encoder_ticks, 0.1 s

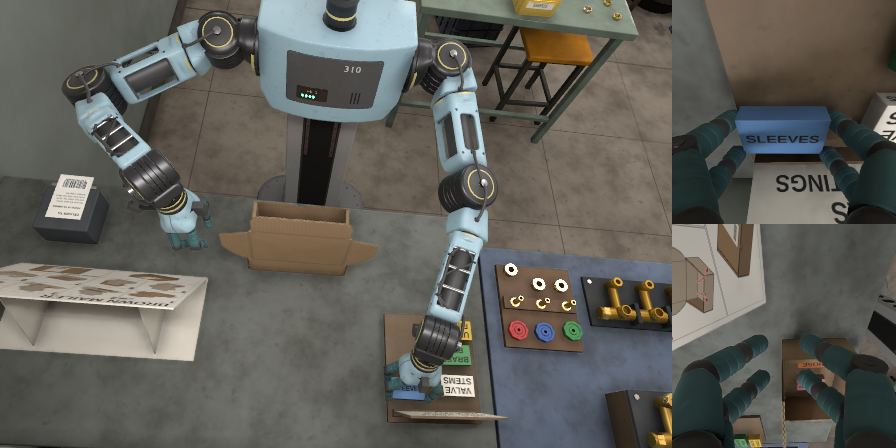R joints 61 63 -48 113 92 -102 -134, 432 -251 184, -2 18 -98, -100 0 2, 26, tips 18 -21 131, 19 21 131, -19 21 131, -19 -21 131. L joints 73 18 -74 37 66 -67 -71, 691 225 34, 29 0 -96, 0 100 0, 69, tips 19 42 131, 19 -44 131, -19 -44 131, -19 42 131. Torso joints 694. Base. Camera 832 -50 1062, -45 9 -89, -4 99 12
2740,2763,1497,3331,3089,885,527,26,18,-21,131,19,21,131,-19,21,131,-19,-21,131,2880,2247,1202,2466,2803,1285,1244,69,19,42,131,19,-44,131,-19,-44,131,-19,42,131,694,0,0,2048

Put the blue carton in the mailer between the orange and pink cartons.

2739,2764,1497,3333,3090,886,528,26,18,-21,131,19,22,130,-19,22,131,-19,-21,131,2922,2330,1203,2624,2816,1202,1295,55,19,32,131,19,-31,131,-19,-29,131,-19,29,131,694,0,0,2048
